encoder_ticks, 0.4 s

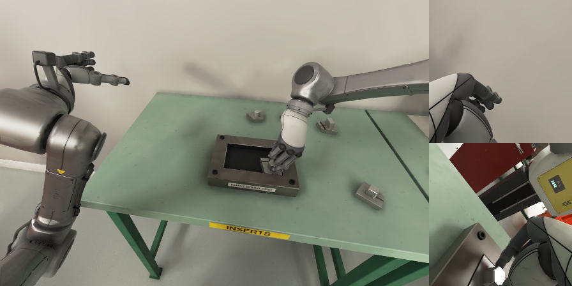R joints 97 59 -114 90 -30 77 27, 528 -164 63, 6 34 -94, -99 17 0, 13, tips 15 30 134, 17 70 136, 7 48 68, -11 46 60. L joints 32 28 -8 143 -4 -92 105, 603 264 301, 83 -50 -23, -54 -83 -16, 104, tips 9 10 133, 25 -112 135, 7 -113 135, -11 -113 131. Torso joints 643. Base. Camera 140 2 488, 74 1 -67, 2 -100 0
3152,2723,752,3071,1706,2921,2352,13,15,30,134,17,70,136,7,48,68,-11,46,60,2411,2367,1953,3680,2005,1003,3248,104,9,10,133,25,-112,135,7,-113,135,-11,-113,131,643,0,0,2048

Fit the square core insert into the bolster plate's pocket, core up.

3185,2910,708,3175,1678,2883,2405,24,14,22,134,17,78,136,7,48,74,-11,45,66,2414,2368,1954,3680,2006,1001,3248,104,9,10,133,25,-112,135,7,-113,135,-11,-113,131,642,0,0,2048
